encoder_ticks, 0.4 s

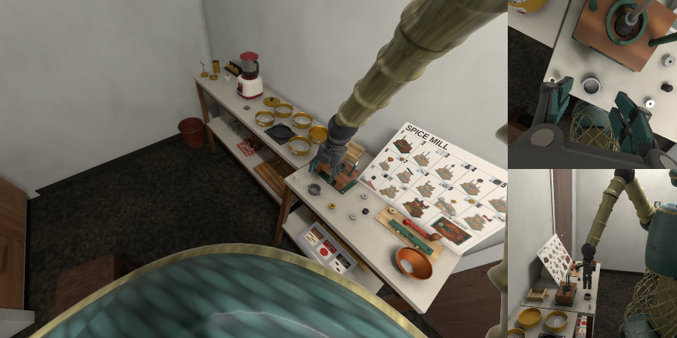R joints 136 -14 14 107 0 -26 38, 680 -1 126, 0 0 -100, -30 -95 0, 72. Torso joints 736. Camera 118 34 730, 58 28 -77, 44 -90 0
3594,1890,2209,3270,2046,1747,2476,72,736

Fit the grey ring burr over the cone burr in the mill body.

3532,1863,2188,3258,2076,1800,2517,72,736
